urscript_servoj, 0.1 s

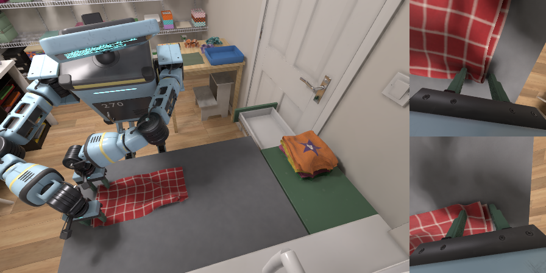R joints 103 29 -89 83 -100 81 55, 555 -147 774, -2 4 -100, -1 -100 -4, 53. L joints 109 -15 -103 76 80 -80 93, 404 -150 774, 6 5 -100, -1 -100 -5, 50. Torso joints 383. Base. Camera 917 217 1553, -67 15 -73, 22 98 0
servoj([1.7990, 0.5036, -1.5569, 1.4475, -1.7509, 1.4076, 0.9574]) # right
rq_move(133) # right
servoj([1.8980, -0.2562, -1.8057, 1.3292, 1.3952, -1.4015, 1.6217]) # left
rq_move(139) # left
set_torso([0.383])
set_base([0.000, 0.000, 0.0000])

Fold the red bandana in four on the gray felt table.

servoj([1.7955, 0.5009, -1.5585, 1.4410, -1.7513, 1.4049, 0.9538]) # right
servoj([1.8939, -0.2518, -1.8095, 1.3360, 1.3848, -1.3914, 1.6275]) # left
rq_move(138) # left
set_base([0.000, 0.000, -0.0001])
